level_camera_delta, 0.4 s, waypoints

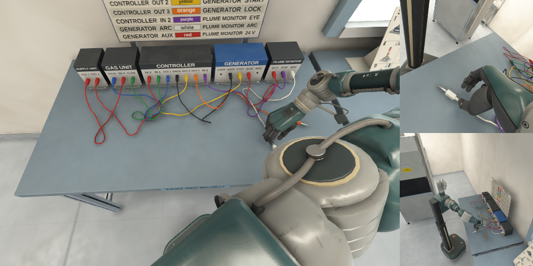R 270 589 310, 0 99 -13, -94 -5 -35, 23, tips 15 28 124, 23 66 125, 6 66 126, -10 40 66, -21 39 60. Base. Head -37 60. Camera 1439, 0 87 49, 100 0 0

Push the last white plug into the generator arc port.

R505508491500511500501m500500500r500501500l500500499 B500500500 E500500
